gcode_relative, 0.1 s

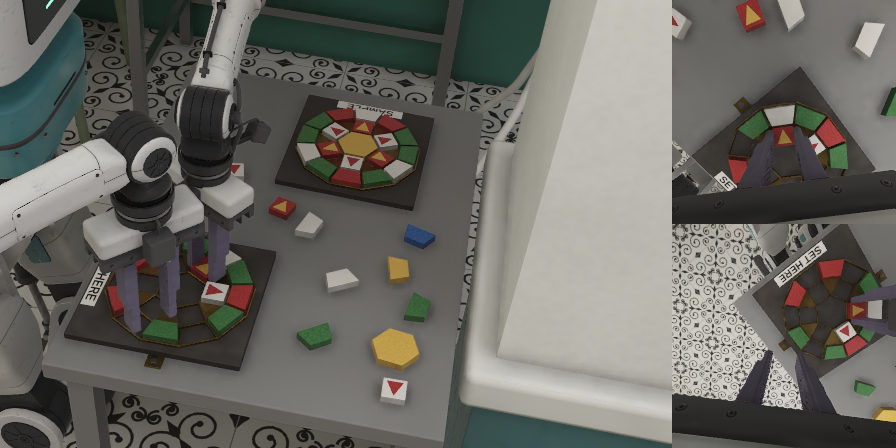R 355 -305 949, 0 0 -100, 71 71 0, 37. L 380 -142 880, 0 0 -100, 86 -50 0, 30. Base. Camera 655 -1116 1896, -8 73 -68, 98 18 8

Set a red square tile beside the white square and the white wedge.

T2 G91 G1 X0.0 Y0.0 Z0.0 A0.0 B0.0 C0.0 S44.8
